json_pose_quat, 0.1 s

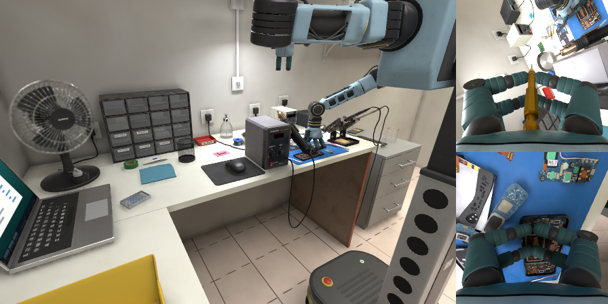R 439 -5 750, -8 4 -100, -100 -4 7, 0, tips 19 -8 109, 19 9 110, -19 6 108, -19 -6 108. L 459 200 1170, 55 -42 -72, -57 43 -69, 4, tips 19 10 109, 19 -11 109, -19 -5 108, -19 6 107. Base. Camera -334 852 1214, 83 -41 -39, -45 -89 -2
{"right": {"position": [0.439, -0.005, 0.750], "rotation": [0.011, 0.720, -0.693, -0.042], "gripper": 0.000, "thumb": [0.019, -0.008, 0.109], "index": [0.019, 0.009, 0.110], "middle": [-0.019, 0.006, 0.108], "ring": [-0.019, -0.006, 0.108]}, "left": {"position": [0.459, 0.200, 1.170], "rotation": [0.166, -0.412, 0.831, -0.336], "gripper": 0.004, "thumb": [0.019, 0.010, 0.109], "index": [0.019, -0.011, 0.109], "middle": [-0.019, -0.005, 0.108], "ring": [-0.019, 0.006, 0.107]}, "base": [0.000, 0.000, 0.000]}

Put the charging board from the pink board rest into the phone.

{"right": {"position": [0.439, -0.005, 0.751], "gripper": 0.002, "thumb": [0.019, -0.010, 0.109], "index": [0.019, 0.011, 0.110], "middle": [-0.019, 0.008, 0.108], "ring": [-0.019, -0.009, 0.108]}, "left": {"gripper": 0.000, "thumb": [0.019, 0.005, 0.106], "index": [0.020, -0.002, 0.102], "middle": [-0.019, 0.000, 0.104], "ring": [-0.019, 0.000, 0.104]}}
